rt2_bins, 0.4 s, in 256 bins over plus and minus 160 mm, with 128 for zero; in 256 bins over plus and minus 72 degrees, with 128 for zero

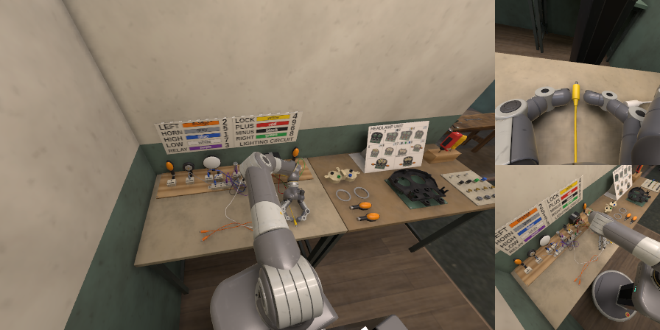R 331 -292 14, -79 37 -49, 33 93 17, 17, tips 0 -21 158, 30 125 157, 0 19 160, -30 125 156. Base. Camera 14 123 889, 64 -29 -71, -41 -91 0

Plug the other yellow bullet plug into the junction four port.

0 128 128 125 128 128 128 246 128 133 128 128 128 128 128 123 128 128 128 128 128 128 128
